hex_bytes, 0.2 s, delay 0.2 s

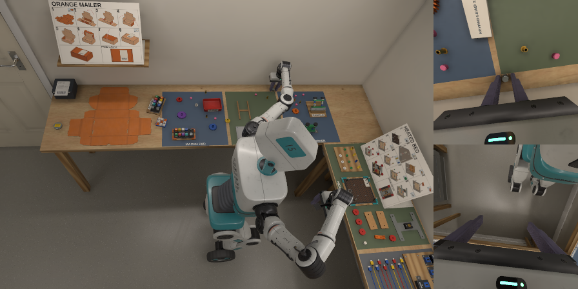R 608 1329 422, 0 100 0, -9 0 100, 128. L 560 1578 1417, -1 99 14, -100 0 -9, 29. Base. Camera 2394, 8 86 51, 100 -10 0

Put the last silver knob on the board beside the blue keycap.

8008008008008008000007FF7FD7F4800800800FFF800800800
